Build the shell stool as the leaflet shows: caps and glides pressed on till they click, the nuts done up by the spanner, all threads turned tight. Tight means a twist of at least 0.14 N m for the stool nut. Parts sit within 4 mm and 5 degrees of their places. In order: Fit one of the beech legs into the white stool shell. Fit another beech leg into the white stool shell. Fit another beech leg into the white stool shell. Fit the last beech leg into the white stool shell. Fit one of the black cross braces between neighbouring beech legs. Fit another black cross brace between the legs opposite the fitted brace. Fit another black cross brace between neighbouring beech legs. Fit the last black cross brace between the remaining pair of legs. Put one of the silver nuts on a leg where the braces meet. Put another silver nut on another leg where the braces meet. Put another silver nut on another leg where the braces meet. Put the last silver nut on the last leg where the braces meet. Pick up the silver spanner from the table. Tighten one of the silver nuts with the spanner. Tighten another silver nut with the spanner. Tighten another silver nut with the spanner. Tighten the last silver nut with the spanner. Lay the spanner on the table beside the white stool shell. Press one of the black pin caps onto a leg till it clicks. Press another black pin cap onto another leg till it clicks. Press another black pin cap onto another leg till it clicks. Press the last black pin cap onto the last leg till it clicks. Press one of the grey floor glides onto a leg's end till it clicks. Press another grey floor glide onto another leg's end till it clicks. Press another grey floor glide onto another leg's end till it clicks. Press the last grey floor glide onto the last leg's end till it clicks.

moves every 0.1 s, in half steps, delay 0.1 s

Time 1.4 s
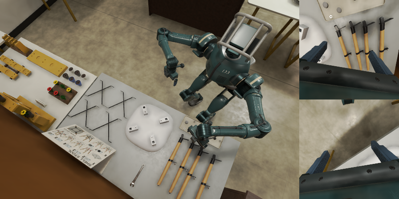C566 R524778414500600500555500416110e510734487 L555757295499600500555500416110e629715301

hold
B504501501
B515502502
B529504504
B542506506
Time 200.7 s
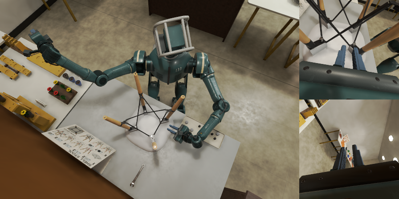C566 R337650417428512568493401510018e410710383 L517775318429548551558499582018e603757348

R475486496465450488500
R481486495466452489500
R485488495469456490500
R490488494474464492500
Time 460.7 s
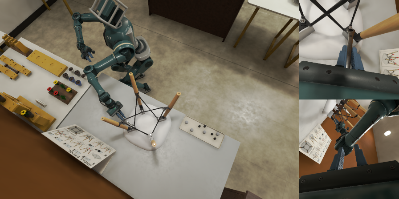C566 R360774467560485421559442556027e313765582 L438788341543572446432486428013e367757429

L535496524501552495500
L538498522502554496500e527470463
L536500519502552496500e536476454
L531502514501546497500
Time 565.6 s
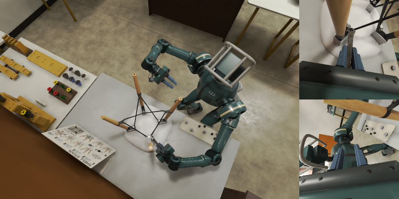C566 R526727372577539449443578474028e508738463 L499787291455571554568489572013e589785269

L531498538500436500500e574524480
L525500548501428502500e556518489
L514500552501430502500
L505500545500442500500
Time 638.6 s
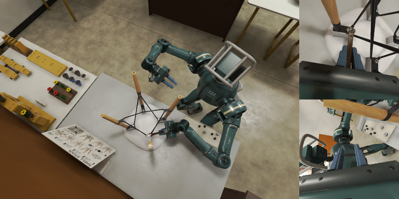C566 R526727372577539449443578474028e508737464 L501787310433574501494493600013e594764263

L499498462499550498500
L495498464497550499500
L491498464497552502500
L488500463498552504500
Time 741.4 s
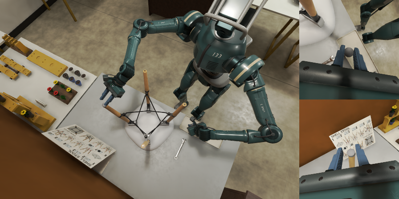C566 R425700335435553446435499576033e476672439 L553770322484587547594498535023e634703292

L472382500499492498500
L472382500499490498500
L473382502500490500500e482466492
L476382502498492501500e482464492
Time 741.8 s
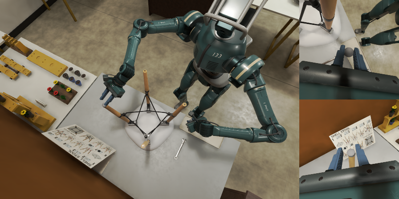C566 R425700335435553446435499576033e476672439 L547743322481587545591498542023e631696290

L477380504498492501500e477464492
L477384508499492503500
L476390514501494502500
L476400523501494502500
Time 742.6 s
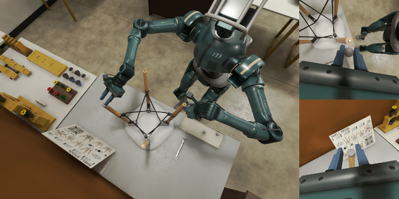C566 R425700335435553446435499576033e476672439 L538702330475587543587500550023e618684289

hold
hold
hold
hold
L493502508
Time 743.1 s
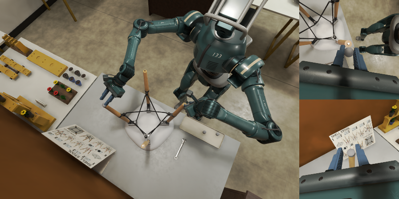C566 R425700335435553446435499576033e476672439 L538702330475587543587500550023e618684289

L487502517
L482504522
L484508521
L490512515
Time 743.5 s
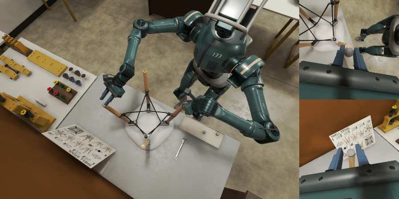C566 R425700335435553446435499576033e476672439 L535702334475587543587500550023e614684289

L498514504
L500510500
L500508500
L500510500
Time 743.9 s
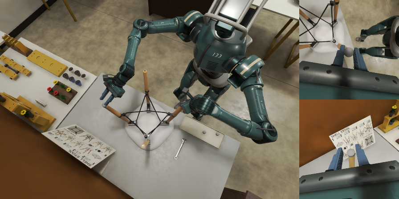C566 R425700335435553446435499576033e476672439 L534705335475587543587500550023e614685289

L500514500
L500516500
L500518500
L500524500
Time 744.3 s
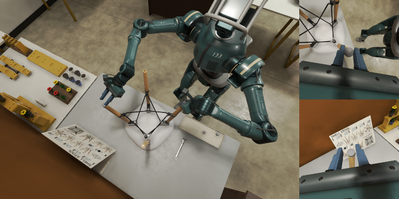C566 R426699335435553446435499576033e476672439 L534706335474586544587501550023e614686289

L500530500
L500530500
hold
hold
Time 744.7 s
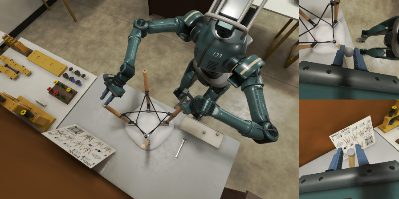C566 R426700336435552446435499576033e476672439 L535707335473586544587501550024e615687289

hold
L500514500499500498500
L500506500500500500500
L500500500
L500496500
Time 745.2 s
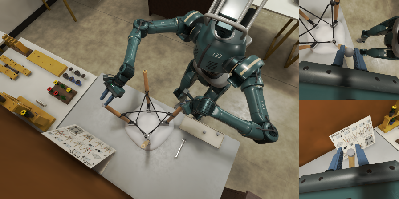C566 R425700335435553446435499576033e476673439 L535707335473586544587501550023e615687289

L500494500
hold
hold
L500498500500500500510
L500500500
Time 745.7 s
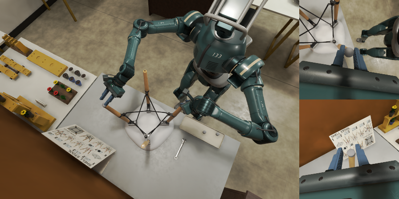C566 R425700335435553446435499576033e476672439 L534707335473586544587502550028e615687289

R500500500
L500504500
hold
hold
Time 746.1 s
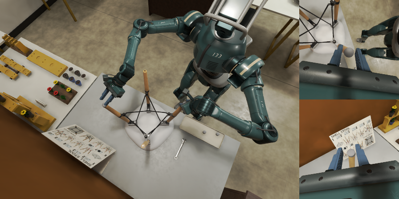C566 R425700335435553446435499576033e476672439 L534707335473586544587501550033e615687289

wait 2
L502474496e498484501
L506452490500500500505e498476501
L515460478500502500500e512484500
L524488465500506500500
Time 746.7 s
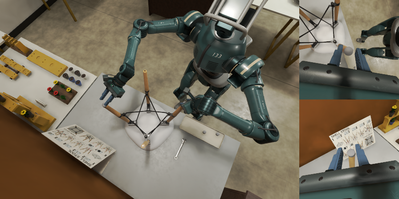C566 R425699335435553446435499576033e476672439 L535701334473586544587501550033e616684289

L533528453502510499500
L540566449503514498500
L544590456503516498500
L543600466504518500500
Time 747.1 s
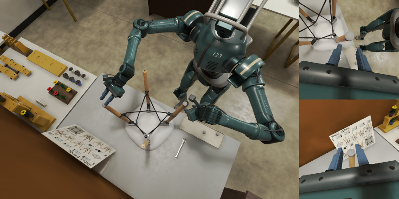C566 R425700335435553446435499576033e476672439 L543710324478585547591500542038e626689289

L542606481506520499500
L539610491508522498500
L539610496508522498500
L544608496506522499500
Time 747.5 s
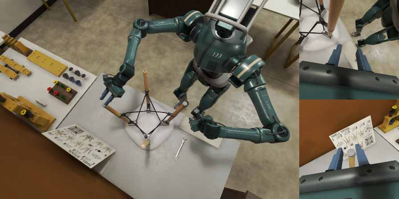C566 R425700335435553446435499576033e476672439 L552733320487583554596497527038e634696291

L547606494507522500500e520516507
L548604491507522500500
L550604490507522500500
L552606493508522502500
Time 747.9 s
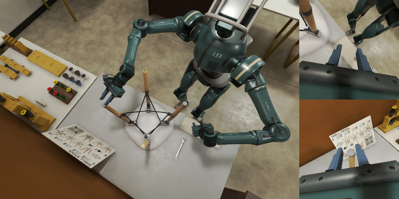C566 R425700335435553446435499576033e476672439 L562757318497580560599496511038e637701292

L549604497508522502500
L551602501507522500500
L552604502506522503500
L552604502506522503500
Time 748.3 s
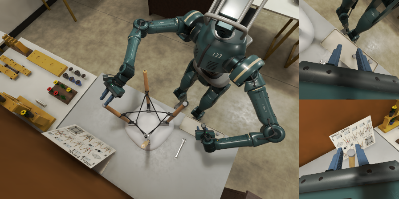C566 R425700335435553446435499576033e476672439 L573780317507576565600497493038e636708294

L551596501505520501500
L548588500505518501500e480530505
L539572500504516502500e482526505
L530552499504512502500
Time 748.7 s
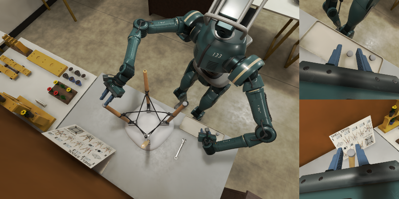C566 R425700335435553446435499576033e476672439 L584801317515573567598499479038e632716295

L516528500
L504510500500502500500
L500500500
hold
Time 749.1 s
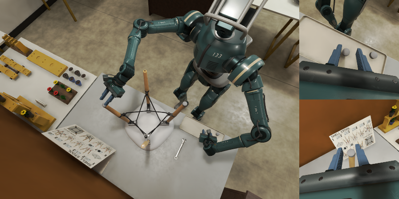C566 R425700335435553446435499576033e476672439 L587806317518572567597500474038e631718296

L500500500
L499512503
L499526505
L498538508
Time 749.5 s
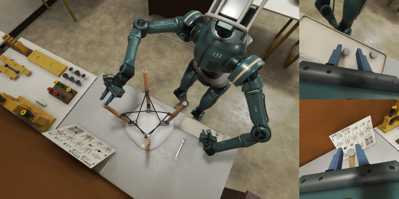C566 R425700335435553446435499576033e476672439 L587808318518572567597500475038e630720297

L497542511
L501534509
L500522504
L501510502
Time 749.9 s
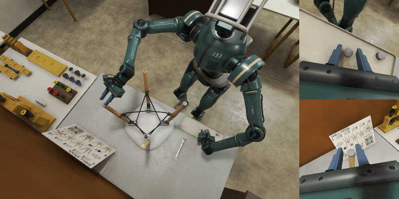C566 R425700335435553446435499576033e476672439 L587816319518572567597500475038e627724298

hold
L500500500
hold
L500500500500500500462
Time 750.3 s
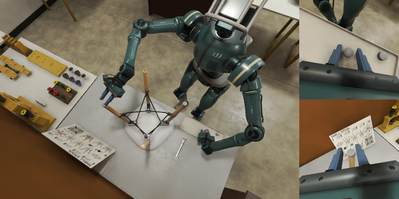C566 R425700335435553446435499576033e476672439 L587817320518572567597500475038e627724298

hold
hold
hold
hold
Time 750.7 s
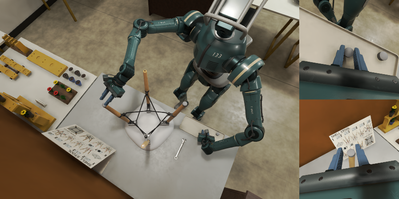C566 R425700335435553446435499576033e476672439 L587817320518572567597500475024e627724298

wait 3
L499472498
L496442498500498500500
L475422493497490499500
L451414491496478498500
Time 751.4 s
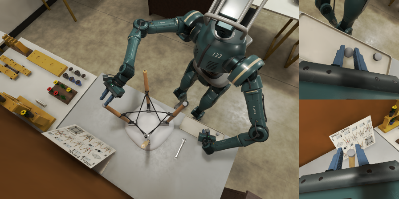C566 R425700335435553446435499576033e476672439 L585806319516573567598500478024e632718296

L427414485496468498500
L412422479496460498500
L405424476496456498500
L405424476495454499500
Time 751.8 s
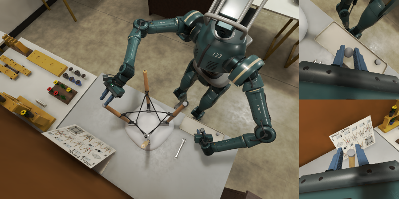C566 R425700335435553446435499576033e476672439 L567788315498575566600497506024e632712294

L406422473494454497500e490474490
L410422471495454499500e487472489
L409420469496454500500
L411420470497454499500
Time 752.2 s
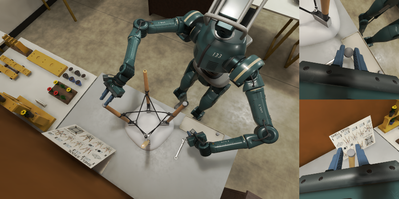C566 R425700335435553446435499576033e476672439 L546770309476577559591497540024e629706292

L412418467497452499500
L414418466497452499500
L413418465498452501500
L414418462497452502500
